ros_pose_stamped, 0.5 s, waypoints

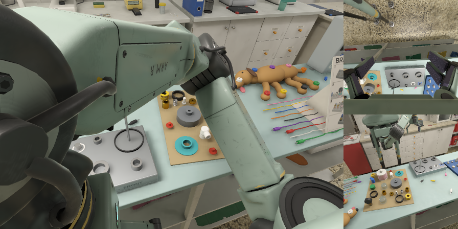R 265 313 272, 0 0 -100, 0 100 0, 120. Base. Camera 205 250 558, 69 -22 -69, -26 -96 5
pose: {position: {x: 0.2649, y: 0.3127, z: 0.2723}, orientation: {x: 0.000, y: -1.000, z: 0.000, w: 0.001}}
gripper: {position: 0.1199}
base: {forward: 0.0000, left: 0.0000, turn_left: 0.000}

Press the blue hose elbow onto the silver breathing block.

pose: {position: {x: 0.2631, y: 0.3136, z: 0.2725}, orientation: {x: 0.000, y: -1.000, z: 0.000, w: 0.000}}
base: {forward: 0.0197, left: -0.0098, turn_left: 0.026}
